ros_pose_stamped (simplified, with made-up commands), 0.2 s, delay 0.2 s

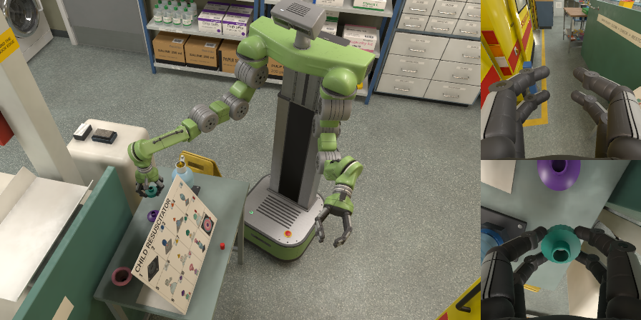R 649 -322 86, 0 0 -100, 72 -70 0, 33, tips 19 -25 146, 18 24 146, -18 25 146, -18 -24 146. L 586 443 355, 93 24 -27, 25 -97 0, 29, tips 19 23 146, 18 -22 146, -18 -23 146, -18 23 147. Base. Camera 1248 571 1392, -55 -39 -74, -58 81 0
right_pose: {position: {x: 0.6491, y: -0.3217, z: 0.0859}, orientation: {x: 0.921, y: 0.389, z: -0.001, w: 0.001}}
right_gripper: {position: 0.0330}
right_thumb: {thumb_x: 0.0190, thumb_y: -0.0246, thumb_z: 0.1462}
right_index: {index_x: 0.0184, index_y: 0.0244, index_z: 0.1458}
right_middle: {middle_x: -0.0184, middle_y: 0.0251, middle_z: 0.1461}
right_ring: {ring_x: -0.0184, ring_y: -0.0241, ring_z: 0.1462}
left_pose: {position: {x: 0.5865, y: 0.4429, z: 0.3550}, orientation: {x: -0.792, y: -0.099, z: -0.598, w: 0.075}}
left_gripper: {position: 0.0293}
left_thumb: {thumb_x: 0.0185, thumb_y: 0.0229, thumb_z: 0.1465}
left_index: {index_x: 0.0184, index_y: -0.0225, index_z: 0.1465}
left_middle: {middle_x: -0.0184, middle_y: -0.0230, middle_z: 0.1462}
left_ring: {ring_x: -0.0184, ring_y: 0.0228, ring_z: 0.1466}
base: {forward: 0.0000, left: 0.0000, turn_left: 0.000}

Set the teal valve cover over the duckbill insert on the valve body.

right_pose: {position: {x: 0.6447, y: -0.3190, z: 0.0904}, orientation: {x: 0.921, y: 0.389, z: -0.002, w: 0.001}}
right_gripper: {position: 0.0183}
right_thumb: {thumb_x: 0.0185, thumb_y: -0.0120, thumb_z: 0.1420}
right_index: {index_x: 0.0184, index_y: 0.0062, index_z: 0.1397}
right_middle: {middle_x: -0.0184, middle_y: 0.0050, middle_z: 0.1400}
right_ring: {ring_x: -0.0184, ring_y: -0.0060, ring_z: 0.1399}
left_pose: {position: {x: 0.5863, y: 0.4430, z: 0.3550}, orientation: {x: -0.792, y: -0.099, z: -0.598, w: 0.074}}
left_gripper: {position: 0.0297}
left_thumb: {thumb_x: 0.0185, thumb_y: 0.0224, thumb_z: 0.1460}
left_index: {index_x: 0.0184, index_y: -0.0224, index_z: 0.1464}
left_middle: {middle_x: -0.0184, middle_y: -0.0235, middle_z: 0.1460}
left_ring: {ring_x: -0.0184, ring_y: 0.0227, ring_z: 0.1467}
base: {forward: 0.0001, left: -0.0001, turn_left: 0.000}
